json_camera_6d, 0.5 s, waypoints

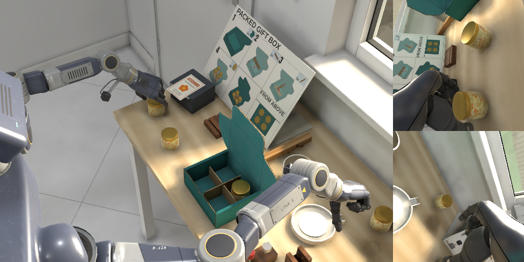R 391 217 1342, 28 85 44, 77 -48 42, 51, tips 15 1 124, 15 92 125, 7 43 74, -10 40 66, -21 39 59. L -142 -102 1803, 19 33 92, -91 -31 30, 45, tips 15 -5 125, 15 -87 126, 6 -43 75, -10 -40 66, -21 -39 59. Base. Camera 2104, -1 -68 -74
{"right": {"position": [0.391, 0.217, 1.342], "rotation": [-0.572, -0.223, 0.789, 0.770, -0.478, 0.424], "gripper": 0.051, "thumb": [0.015, 0.001, 0.124], "index": [0.015, 0.092, 0.125], "middle": [0.007, 0.043, 0.074], "ring": [-0.010, 0.040, 0.066], "little": [-0.021, 0.039, 0.059]}, "left": {"position": [-0.142, -0.102, 1.803], "rotation": [-0.380, 0.893, -0.241, -0.905, -0.306, 0.295], "gripper": 0.045, "thumb": [0.015, -0.005, 0.125], "index": [0.015, -0.087, 0.126], "middle": [0.006, -0.043, 0.075], "ring": [-0.010, -0.040, 0.066], "little": [-0.021, -0.039, 0.059]}, "base": [0.000, 0.000, 0.000]}

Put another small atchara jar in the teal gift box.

{"right": {"position": [0.391, 0.217, 1.342], "rotation": [-0.573, -0.223, 0.789, 0.769, -0.478, 0.424], "gripper": 0.051, "thumb": [0.015, 0.001, 0.124], "index": [0.015, 0.092, 0.125], "middle": [0.007, 0.043, 0.074], "ring": [-0.010, 0.040, 0.066], "little": [-0.021, 0.039, 0.059]}, "left": {"position": [-0.142, -0.102, 1.803], "rotation": [-0.380, 0.893, -0.242, -0.905, -0.305, 0.296], "gripper": 0.033, "thumb": [0.015, -0.014, 0.125], "index": [0.015, -0.081, 0.125], "middle": [0.006, -0.043, 0.075], "ring": [-0.010, -0.040, 0.066], "little": [-0.021, -0.039, 0.060]}, "base": [0.000, 0.000, 0.000]}
